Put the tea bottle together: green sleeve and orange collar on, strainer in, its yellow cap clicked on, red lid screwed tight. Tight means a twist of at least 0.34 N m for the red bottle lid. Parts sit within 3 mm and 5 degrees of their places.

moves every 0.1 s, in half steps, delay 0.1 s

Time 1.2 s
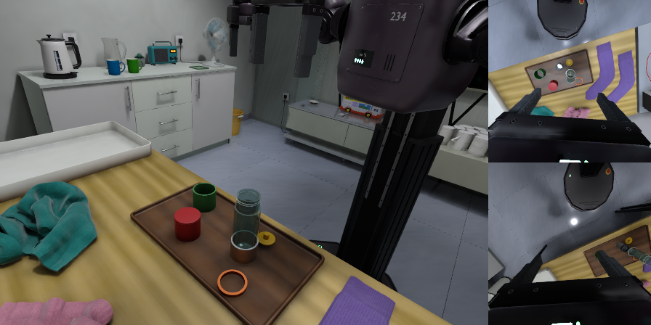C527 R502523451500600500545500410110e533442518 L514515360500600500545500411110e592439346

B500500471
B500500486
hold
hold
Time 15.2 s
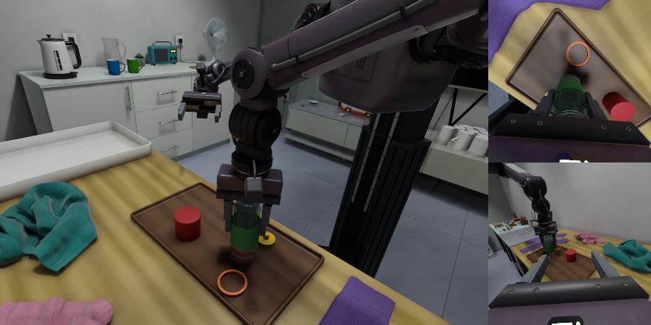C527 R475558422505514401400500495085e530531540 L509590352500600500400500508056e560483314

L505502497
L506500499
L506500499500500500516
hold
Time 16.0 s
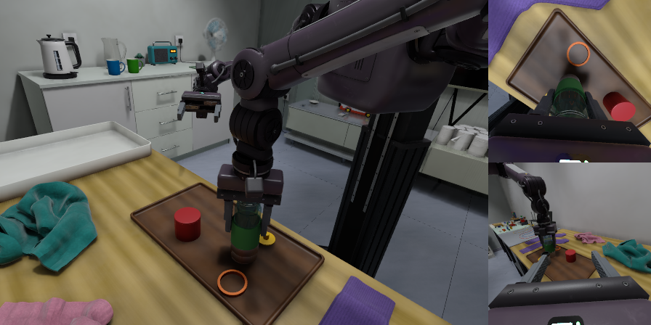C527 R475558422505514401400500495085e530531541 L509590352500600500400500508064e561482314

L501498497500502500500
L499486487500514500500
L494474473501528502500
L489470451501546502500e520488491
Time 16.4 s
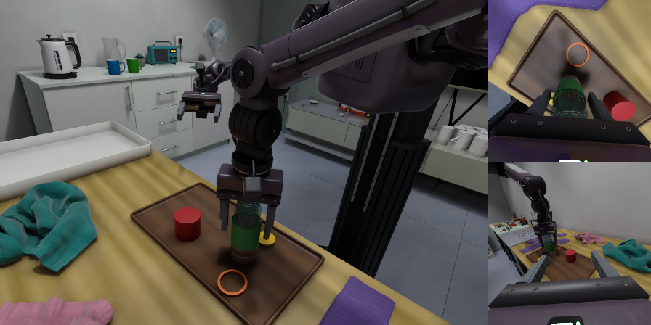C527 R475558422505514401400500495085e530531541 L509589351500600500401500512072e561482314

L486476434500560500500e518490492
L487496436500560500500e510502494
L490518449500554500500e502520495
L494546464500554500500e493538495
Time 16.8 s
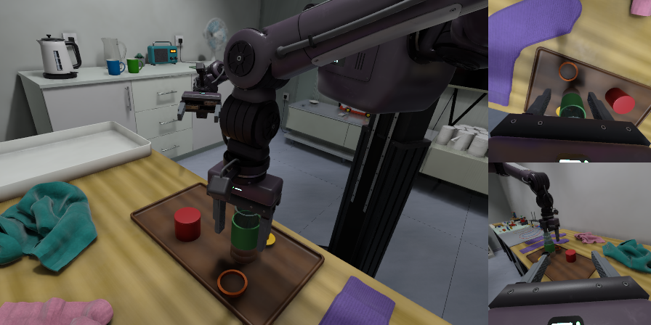C527 R475558422505514401400500495085e530531541 L506585338500600500413500549072e566480311

L495564478500552500500e486546499
L499560489498532501500e487544501
L501542497499512503500e489526504
L502520499e491508505
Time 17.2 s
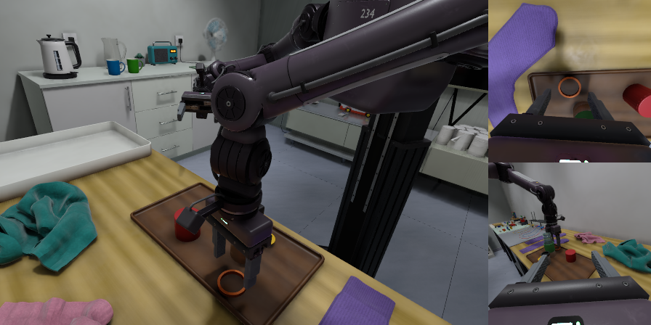C527 R475559422505514401400500495085e530531541 L505596333501600500435500576072e564488311

L503504501500500500500e493504504
Le495502503
hold
L502502499
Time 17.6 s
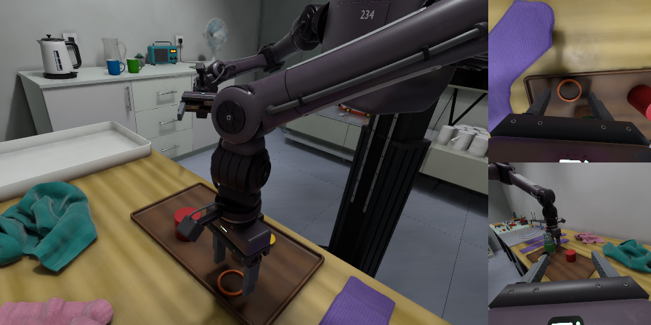C527 R475558422505514401400500495085e530531541 L504599333500600500435500576072e563489311

L502512499
L503522501
L503524501
L502520499
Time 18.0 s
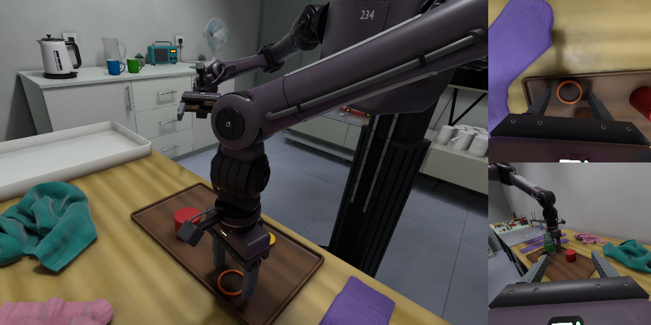C527 R475558422505514401400500495085e530531541 L504602333500600500435500576072e563491311

L502510499
hold
hold
L503498501500498500460
L502498499500500500460
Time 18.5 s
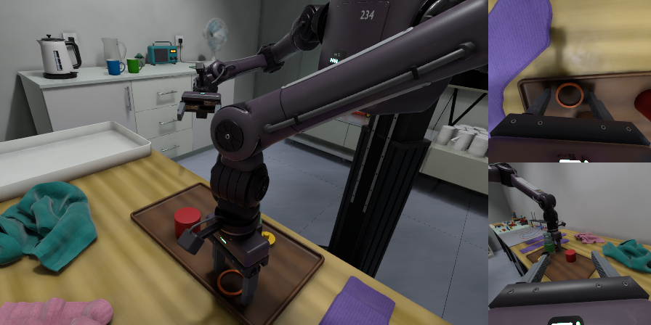C527 R475558422505514401400500495085e530531541 L504605333500600500435500576072e562492312

L502500499500500500460
L503500501500500500460
L503498501500500500460
L502498499500500500490
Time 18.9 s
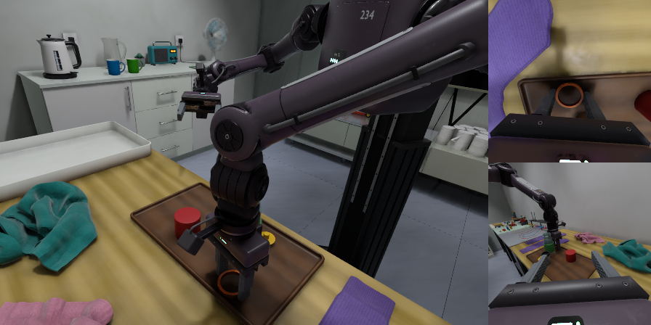C527 R475558422505514401400500495085e530531541 L504605333500600500435500576052e562492312

L502488499501500502490
L503470501501500502490
L503444501
L502420499
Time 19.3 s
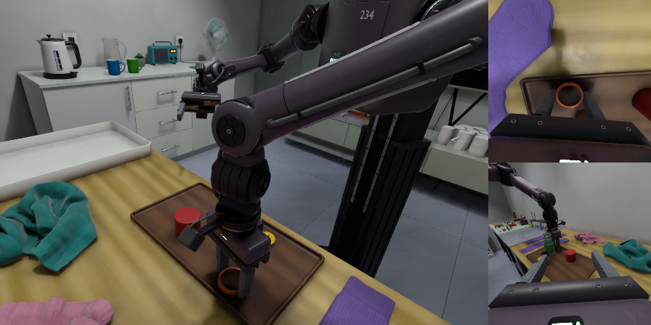C527 R475559422505514401400500495085e530531541 L505602333500600501435499576052e563491311

L502408499499500498500
L502404499
L502402503e514456501
L503402505e515454503
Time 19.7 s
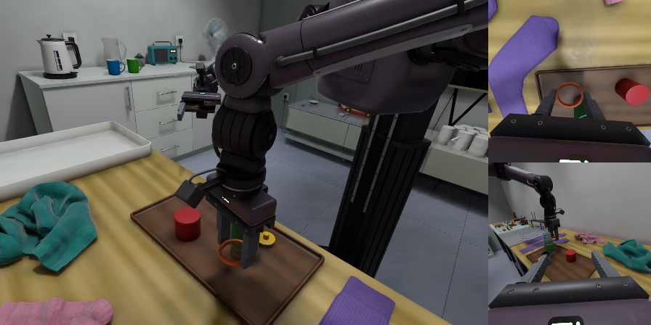C527 R475558422505514401400500495085e530531541 L504583333500600500435500576052e568482310

L506416515e510462506
L512438534e504472507
L518464557
L521488575e483482514
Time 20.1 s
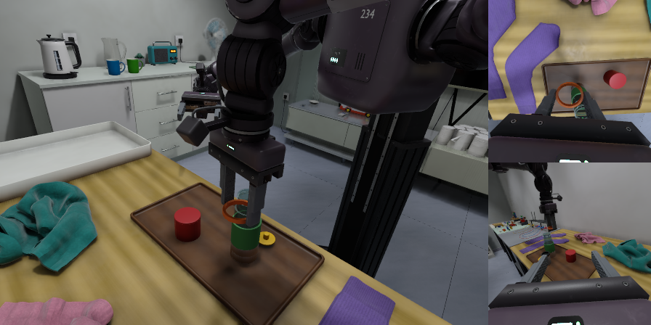C527 R475558422505514401400500495085e530531541 L506565336500600500435500576052e572474310

L520508569e479482516
L516518549e480492513
L508518527
hold
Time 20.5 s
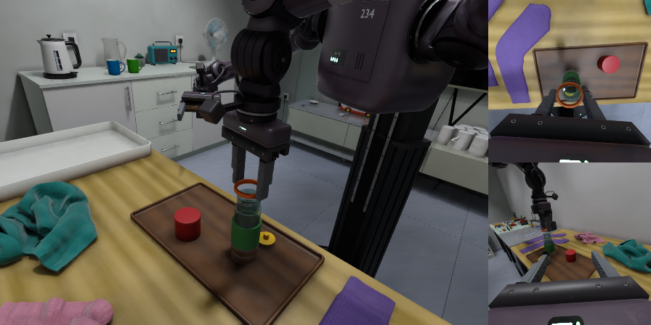C527 R475559422505514401400500495085e530531541 L509565350500600500435500576052e568471313

hold
hold
hold
L503502498
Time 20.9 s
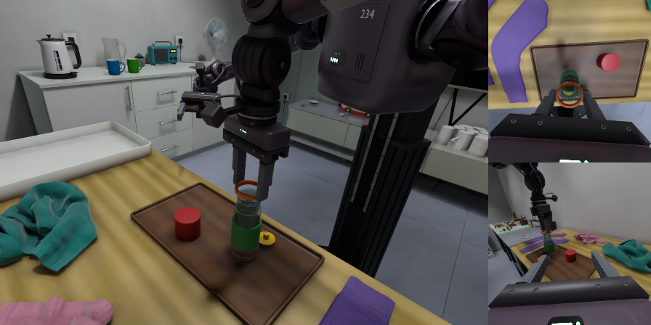C527 R475558422505514401400500495085e530531541 L509566352500600500435500576052e568471313

L502506499
L502508499
L502508499
L502506499
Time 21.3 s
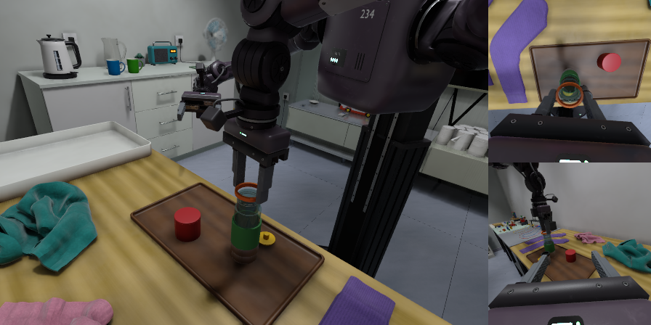C527 R475559422505514401400500495085e530531541 L509568351500600500435500576052e567472313

L502504499
L502504499
hold
hold
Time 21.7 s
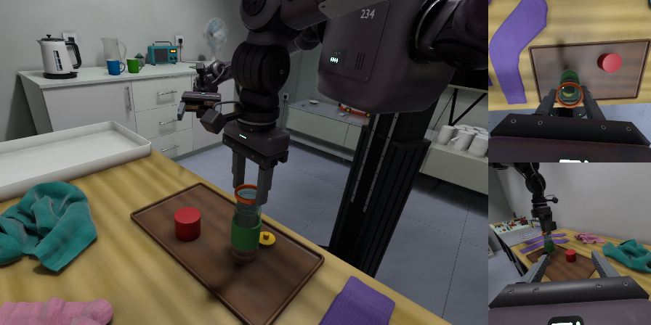C527 R475558422505514401400500495085e530531541 L509568351500600500435500576052e567472313

hold
L504518500
L504530500
L504538500
L503546498
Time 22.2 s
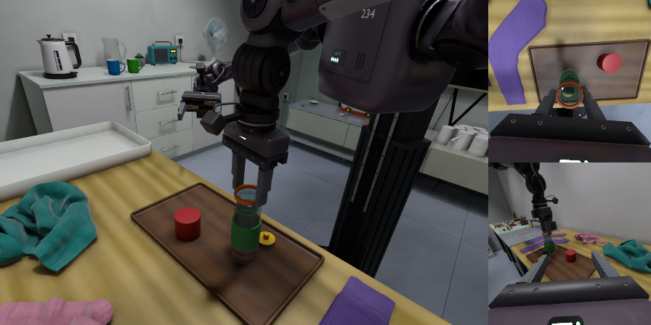C527 R475558422505514401400500495085e530531541 L509569351499600501435499576053e567473313

L503536496
L503526498
L504524500
L506528499
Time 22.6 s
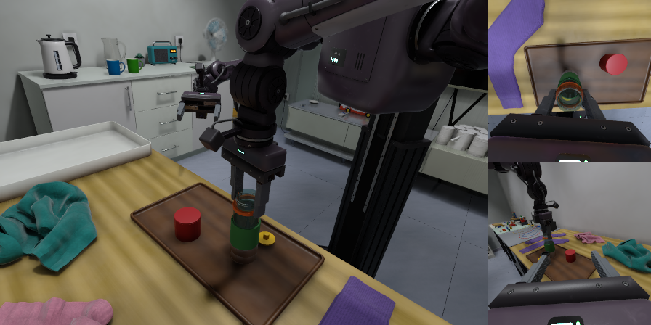C527 R475559422505514401400500495085e530531541 L509575351500600500435500576052e565476313

L504526500
hold
hold
L506512499
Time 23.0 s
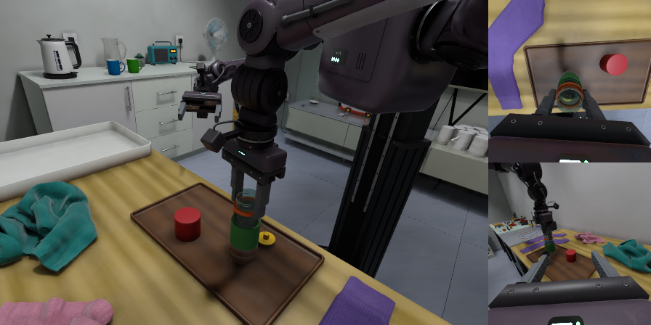C527 R475558422505514401400500495085e530531540 L509576351499600499435500576052e565476313

L506502499502500499516
L506500499
hold
hold
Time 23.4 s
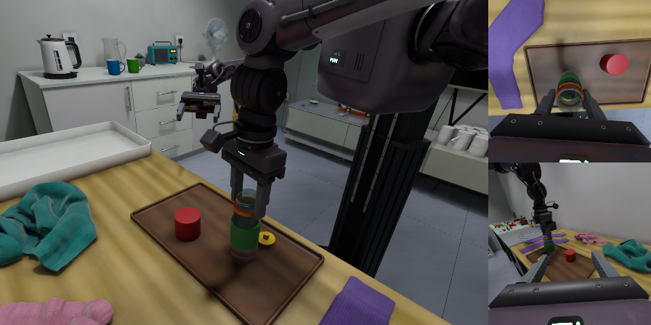C527 R474559422505514401400500495085e530531541 L509576351500600500435500576062e565476313

L503498501
hold
L502496499
L503478501
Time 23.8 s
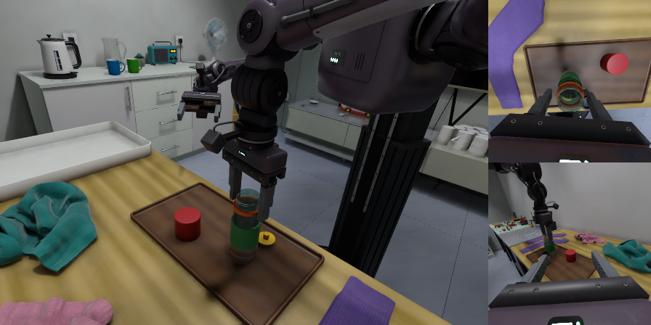C527 R475558422505514401400500495085e530531541 L509576351500600500435500576068e565476313

L502456503
L504442519500496500500e502472508
L505442538500492500493e491468517
L503462563500484500500
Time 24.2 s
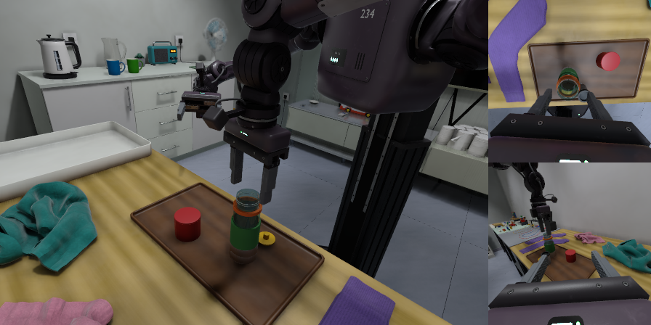C527 R475558422505514401400500495085e530531541 L510566354500600500433500575068e567473313

L503488576500476500500
L503524567500480500500
L503552546500488500500
L503574521
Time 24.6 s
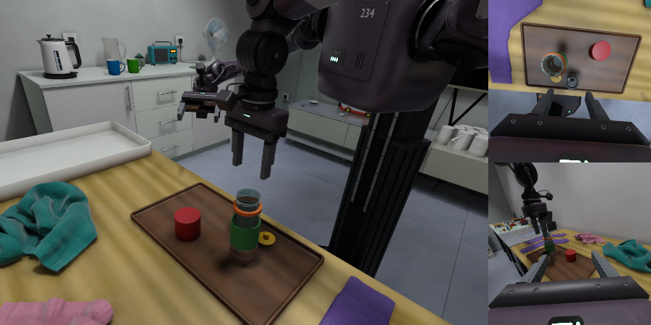C527 R475558422505514401400500495085e530531541 L510567369500600500424500565061e559471318

L503582505e473540508
L502570499e479532507
L502548499
L502522499
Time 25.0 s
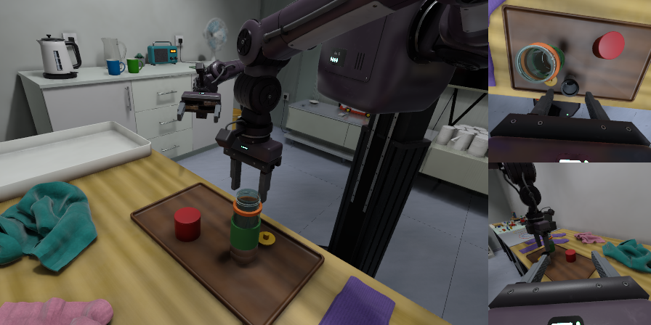C527 R475558422505514401400500495085e530531541 L510582370500600500423500564061e553479320

hold
hold
L502512499
L502524499
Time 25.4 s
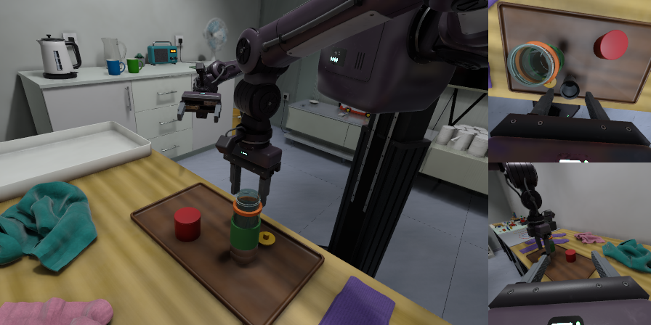C527 R475558422505514401400500495085e530531541 L510585370500600500423500564061e552480320

L502526499
L502520499
L503512498
L504504500
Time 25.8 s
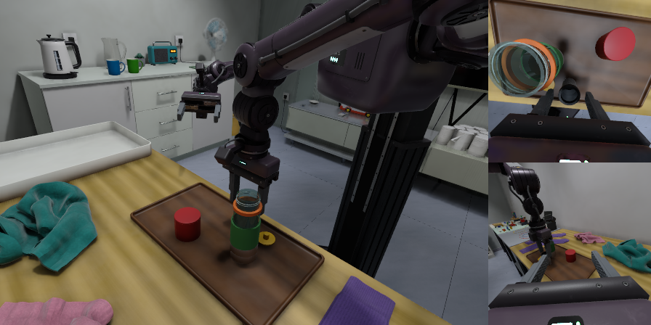C527 R475559422505514401400500495085e530531541 L510590370500600500423500564061e551483321

hold
L503498501500500500460
L502498499500500500460
L502498499501500502460
hold
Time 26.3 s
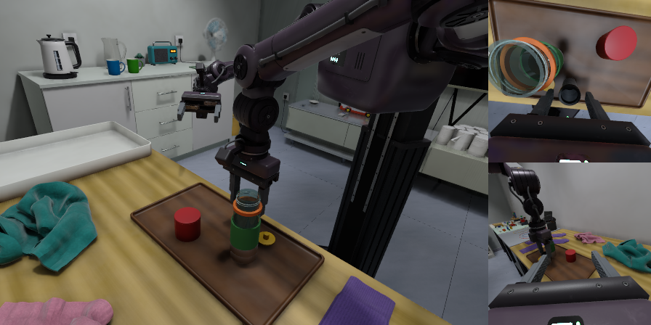C527 R475559422505514401400500495085e530531541 L510590370500600500423500564059e551484321

L502500499500500500460
L502500499500500500490
L502496499500500500490
L503480498500500500490
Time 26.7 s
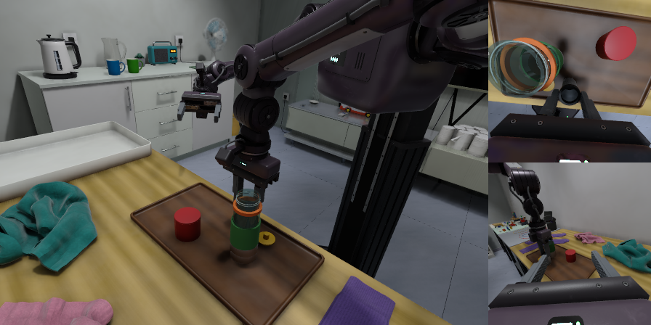C527 R475558422505514401400500495085e530531541 L510590370500600500423500564041e551484321

L502458499
L502432499
L503412501e521452497
L503404498e523448501
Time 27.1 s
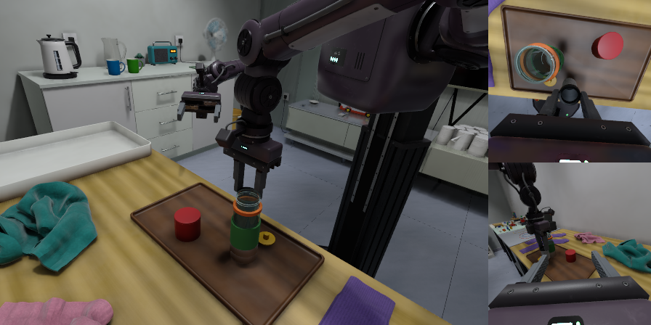C527 R475559422505514401400500495085e530531541 L510579370499600500423500564041e553480320

L503402498e524448502
L503404496e527438508
L502408492e531436510
L502426474e537442509
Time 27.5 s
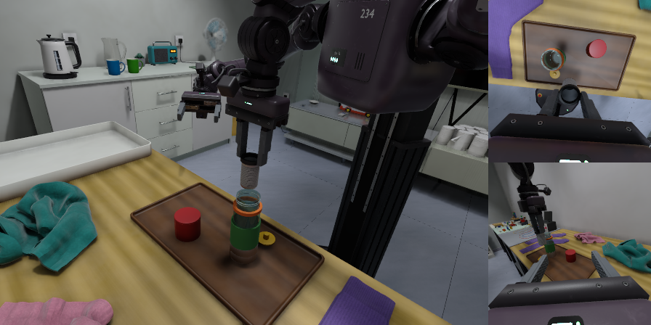C527 R475558422505514401400500495085e530531541 L510558370499600500423499564041e560467320

L501448453e540460498
L500476431e538488486
L499500420e531506478
L501516436e518512483
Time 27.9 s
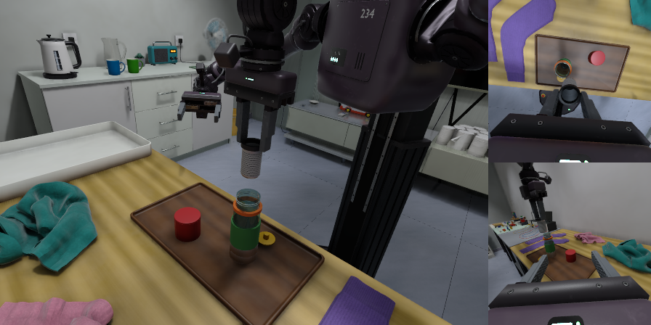C527 R475559422505514401400500495085e530531541 L509549359500600500423500564041e569458319

L501520461
L503514485
hold
hold
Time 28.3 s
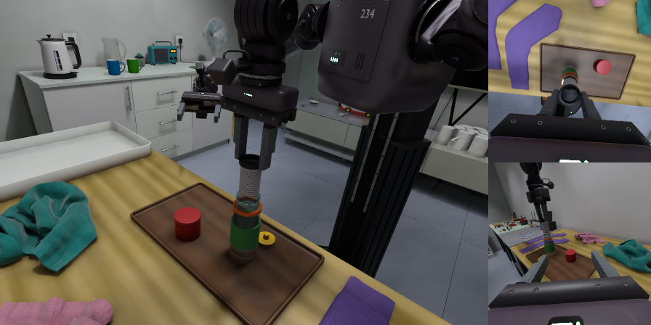C527 R475559422505514401400500495085e530531541 L509552351500600500423500564041e572461316

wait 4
L503500501
hold
hold
hold
L502504499
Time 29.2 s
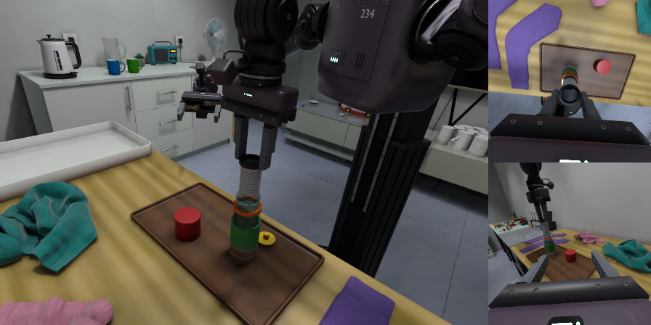C527 R475558422505514401400500495085e530531541 L509552351500600500423500564041e572461316

L503512501
L503526501
L502538499
L502550499
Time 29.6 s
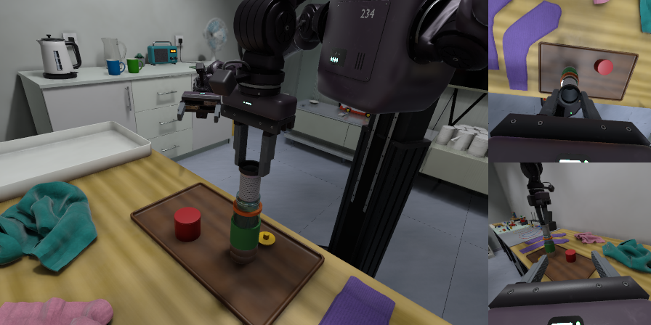C527 R475558422505514401400500495085e530531541 L509556352500600500423500564041e571462316

L502554499
L502546499
L503534501500500500516
L503516501
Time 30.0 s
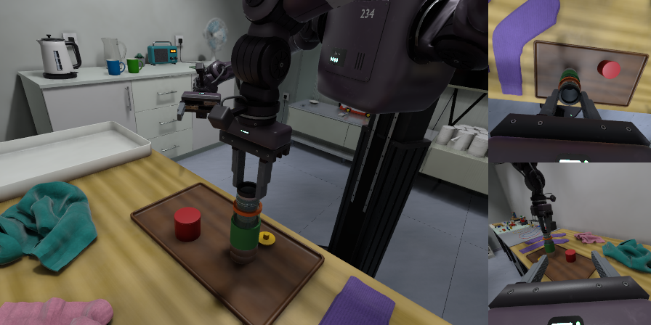C527 R475559422505514401400500495085e530531541 L509567351500600500423500564041e567467315

hold
hold
hold
hold
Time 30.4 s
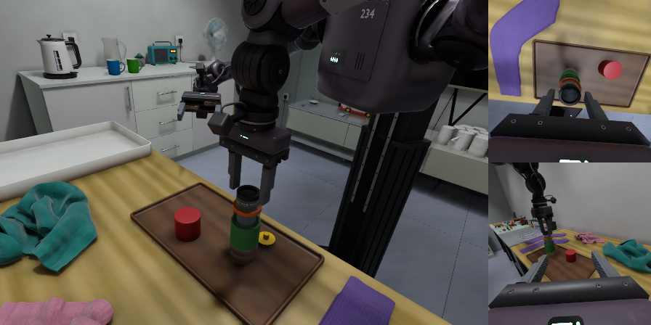C527 R475559422505514401400500495085e530531541 L509569352500600500423500564057e566468315

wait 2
L514482508499494503500
L524466519497488504473e514480501
L536464528495486503500
L545476535495482503500
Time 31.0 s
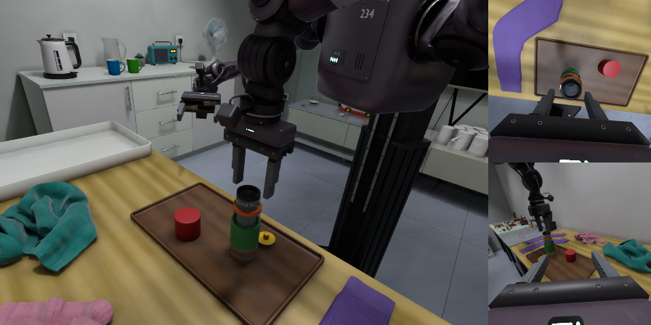C527 R475558422505514401400500495085e530531541 L511565353499600499420499560057e569466315

L540512530495480503500
L529548523495480503500
L520580516493476504500
L514596508493474504500e448542513
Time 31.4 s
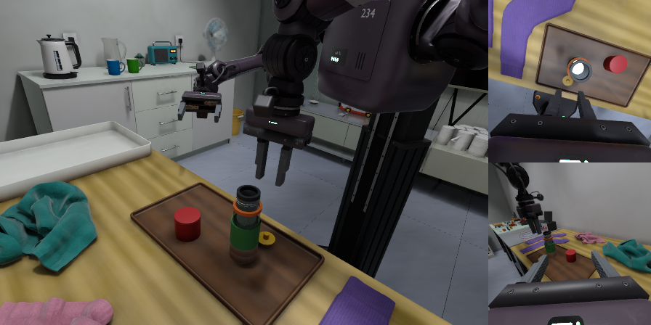C527 R475558422505514401400500495085e530531541 L519567360497600494412500548030e567467315

L509600504495480503500e450560509
L506594503497486502500e462574501
L505574502e475562500
L503550498e487546501
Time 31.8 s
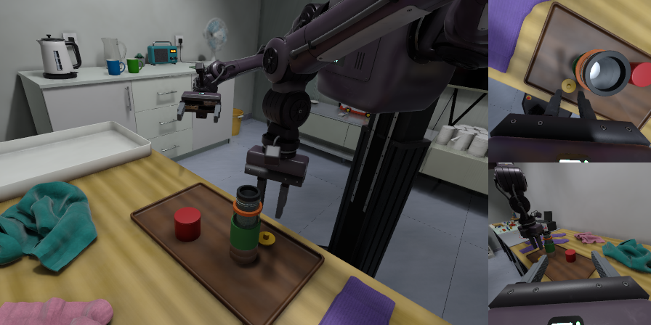C527 R475559422505514401400500495085e530531541 L521589361496599489406500534030e557479317

L503524498e496526497
Le501510497
hold
L502498499498500501500
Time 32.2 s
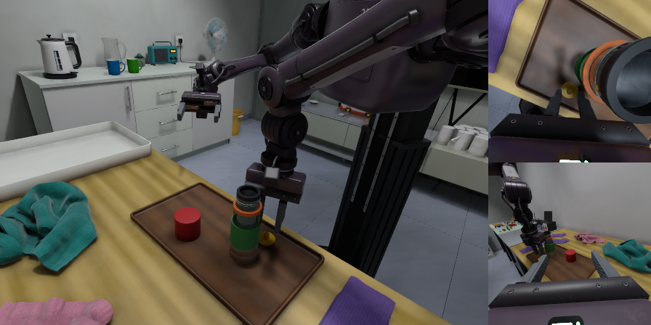C527 R475558422505514401400500495085e530530541 L521596361496599489406500533030e556486316

hold
hold
L502514499
L502528499
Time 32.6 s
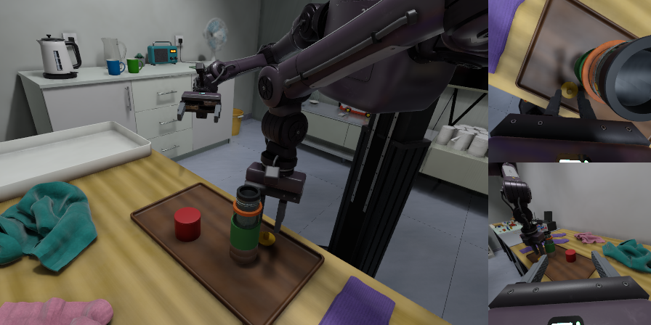C527 R475559422505514401400500495085e530531541 L521595361496599488406500533030e556485317

L502532499
L502524499
L503512501
hold
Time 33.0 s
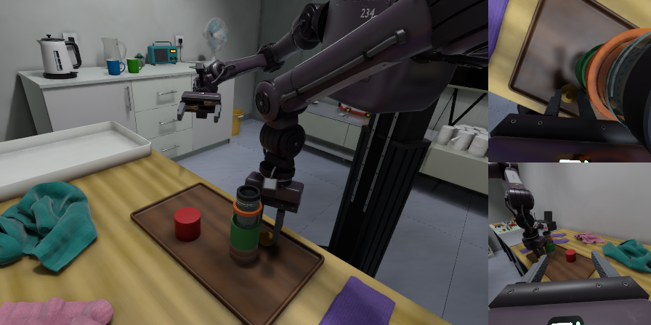C527 R475559422505514401400500495085e530531541 L521602361496599488406500533030e554489317

L502500499
L502500499500500500469
hold
hold
hold
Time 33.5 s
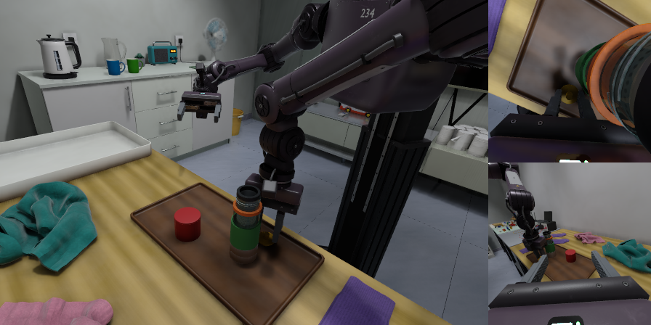C527 R475558422505514401400500495085e530531541 L521602361496599488406500533030e554490318

hold
hold
L503494498
L502478499
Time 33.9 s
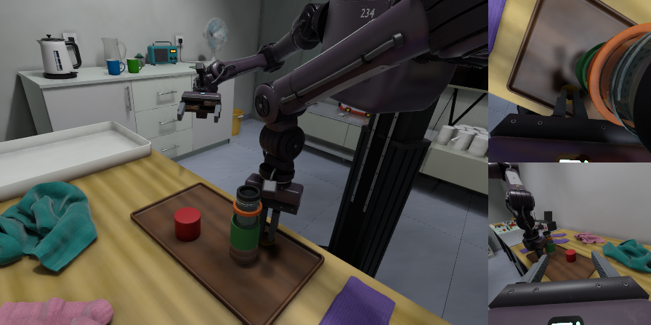C527 R475558422505514401400500495085e530531541 L521602361496599488406500533011e554490318

L502456499
L502430499
L502410499500498500500e526448490
L500402496500494500500e526442497
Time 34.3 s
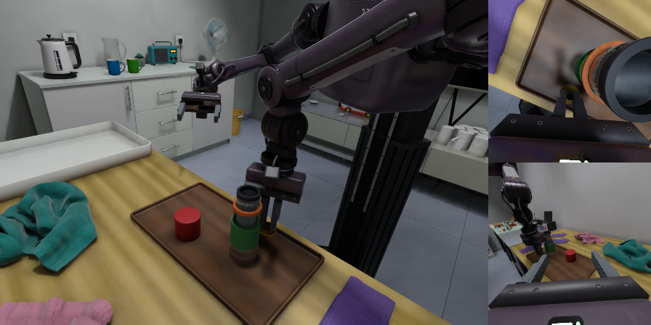C527 R475559422505514401400500495085e530531541 L521593361496599488406500533011e557485316

L497400495500490500500
L494400494502488499500e531440501
L492402490501488497500e527430512
L487416484499490498500e524430519
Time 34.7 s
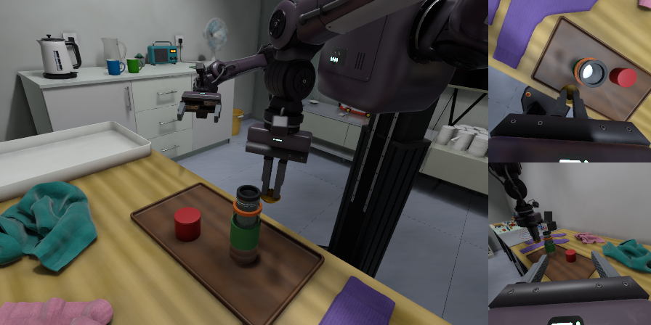C527 R475558422505514401400500495085e530531541 L520571360496599489404499527011e564472315

L479436479500490500500e519448517
L467470470500492500500e503478510
L459500463500492500500
L465522469500494500500
